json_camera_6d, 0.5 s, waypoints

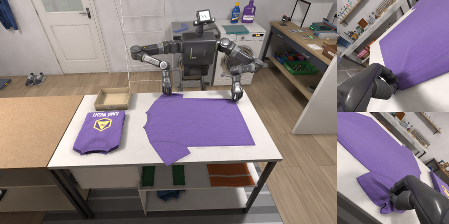R 7 -149 1557, 3 78 63, 10 63 -77, 0, tips 16 52 119, 23 58 127, 4 51 124, -12 48 122, -27 50 109. L 500 -96 1482, 3 77 64, -1 -64 77, 0, tips 16 -46 122, 27 -56 126, 4 -57 126, -12 -50 122, -27 -52 109. Base. Camera 925, -3 -76 -65
{"right": {"position": [0.007, -0.149, 1.557], "rotation": [0.995, -0.087, 0.058, 0.099, 0.625, -0.774], "gripper": 0.000, "thumb": [0.016, 0.052, 0.119], "index": [0.023, 0.058, 0.127], "middle": [0.004, 0.051, 0.124], "ring": [-0.012, 0.048, 0.122], "little": [-0.027, 0.050, 0.109]}, "left": {"position": [0.500, -0.096, 1.482], "rotation": [-0.999, 0.033, 0.012, -0.012, -0.640, 0.769], "gripper": 0.000, "thumb": [0.016, -0.046, 0.122], "index": [0.027, -0.056, 0.126], "middle": [0.004, -0.057, 0.126], "ring": [-0.012, -0.050, 0.122], "little": [-0.027, -0.052, 0.109]}, "base": [0.000, 0.000, 0.000]}

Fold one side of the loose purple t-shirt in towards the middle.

{"right": {"position": [0.005, -0.158, 1.502], "rotation": [0.996, -0.079, 0.051, 0.090, 0.637, -0.766], "gripper": 0.000, "thumb": [0.019, 0.072, 0.107], "index": [0.020, 0.034, 0.116], "middle": [0.005, 0.044, 0.120], "ring": [-0.012, 0.048, 0.122], "little": [-0.027, 0.050, 0.109]}, "left": {"position": [0.500, -0.101, 1.462], "rotation": [-0.999, 0.034, 0.013, -0.014, -0.698, 0.716], "gripper": 0.000, "thumb": [0.020, -0.073, 0.107], "index": [0.019, -0.036, 0.117], "middle": [0.005, -0.045, 0.120], "ring": [-0.012, -0.050, 0.122], "little": [-0.027, -0.052, 0.109]}, "base": [0.000, 0.000, 0.000]}
